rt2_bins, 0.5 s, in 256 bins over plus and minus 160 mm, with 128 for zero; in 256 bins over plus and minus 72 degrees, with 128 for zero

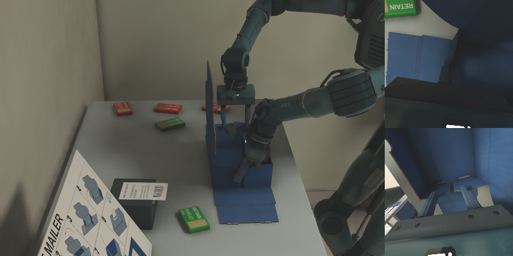R 485 -61 84, -2 -2 -100, 100 -2 -2, 58. L 501 176 41, 38 -2 -92, -5 -100 0, 2. Base. Camera 650 1466 850, -2 -89 -45, -100 3 -1

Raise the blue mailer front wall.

0 128 128 128 128 128 128 120 128 128 128 128 128 128 203 128 128 128
